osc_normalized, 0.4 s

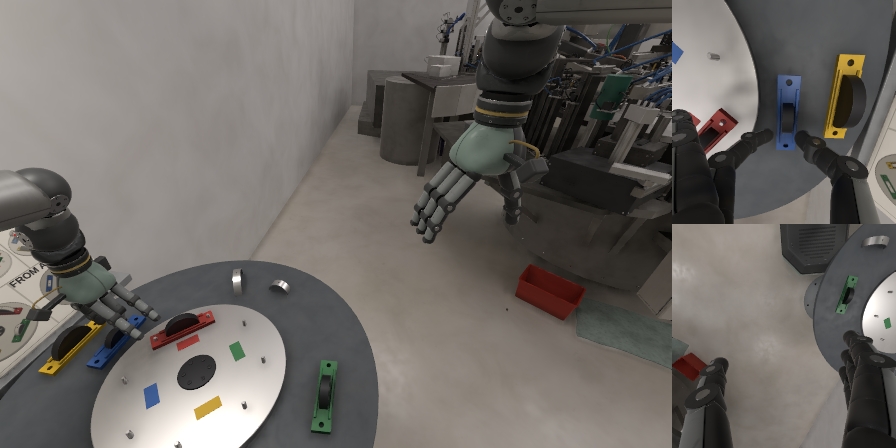R 483 -282 342, 0 0 -100, 0 100 0, 126, tips 0 -75 145, 23 74 147, 0 74 147, -23 74 147. L 633 383 73, 0 -1 -100, 39 92 -1, 23, tips 0 21 145, 23 -100 132, 0 -20 146, -23 -101 131. Base. Camera 143 -15 584, 82 -15 -55, -18 -98 0

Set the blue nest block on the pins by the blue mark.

[0.000, 0.000, 0.000, 0.000, 0.000, 0.000, -1.00, 0.000, 0.000, 0.000, 0.000, 0.000, 0.000, 0.000, 0.000, 0.000, 0.000, 0.000, 0.000, 0.002, 0.029, -0.004, 0.005, -0.001, 0.037, 0.62, 0.000, 0.000, 0.000, 0.000, -0.007, -0.004, 0.000, 0.000, 0.000, 0.000, 0.000, 0.000, 0.000, 0.000, 0.000]
